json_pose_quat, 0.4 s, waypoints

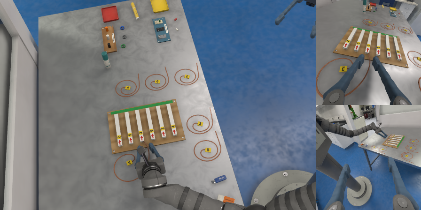R 349 -306 286, 17 89 -43, 98 -21 -6, 124. L 727 264 36, 51 -65 -56, -79 -62 0, 28. Camera 340 752 1326, 28 -45 -85, -91 -42 -8
{"right": {"position": [0.349, -0.306, 0.286], "rotation": [0.356, -0.667, -0.517, -0.400], "gripper": 0.124}, "left": {"position": [0.727, 0.264, 0.036], "rotation": [0.207, 0.794, -0.385, 0.423], "gripper": 0.028}}

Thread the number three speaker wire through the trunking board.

{"left": {"position": [0.716, 0.264, 0.018], "rotation": [0.243, 0.760, -0.424, 0.430], "gripper": 0.016}}
